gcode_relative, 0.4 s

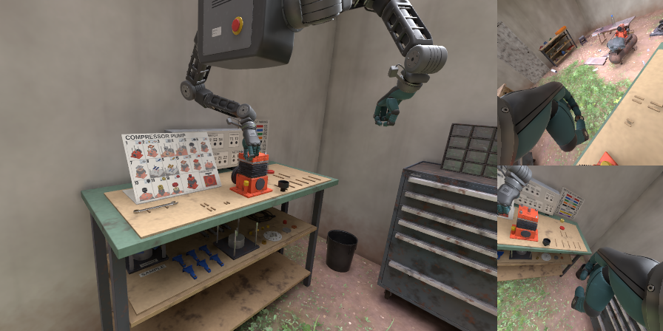R 295 -379 382, 0 1 -100, 65 76 0, 7, tips 17 31 106, 18 62 107, 7 44 74, -10 40 66. L 110 67 192, -1 1 -100, 38 92 1, 3, tips 19 -34 106, 19 -58 107, 7 -45 62, -10 -43 56. Base. Camera -588 -672 425, 67 70 -24, 73 -68 6

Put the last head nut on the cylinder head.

T1 G91 G1 X0.0 Y0.0 Z0.0 A0.0 B0.0 C0.0 S6.1
T2 G91 G1 X34.3 Y9.5 Z35.2 A-0.2 B-0.2 C24.5 S0.0
